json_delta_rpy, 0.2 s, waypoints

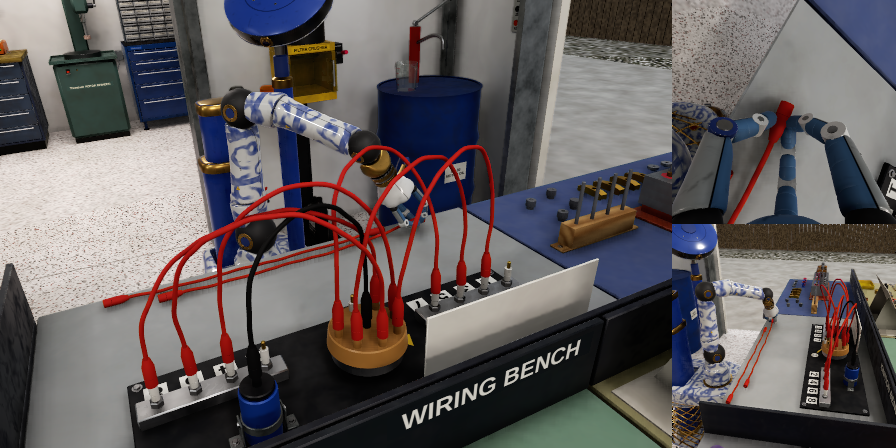R 307 345 29, 3 54 -84, 100 5 6, 8, tips 0 -18 145, 7 7 144, -3 8 142. Base. Camera 1258 -283 592, -82 36 -45, 42 91 -4

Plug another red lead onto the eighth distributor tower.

{"arm": {"position": {"x": 4.9, "y": -5.6, "z": 31.5}, "rotation": {"roll": -3.1, "pitch": -3.3, "yaw": 3.6}, "grip": 0.00, "thumb": {"thumb_x": 0.0, "thumb_y": 21.1, "thumb_z": -11.0}, "index": {"index_x": -16.0, "index_y": -18.0, "index_z": -15.0}, "middle": {"middle_x": 10.0, "middle_y": -17.0, "middle_z": -11.1}}, "base": {"forward": -0.1, "left": -0.1, "turn_left": 0.0}}
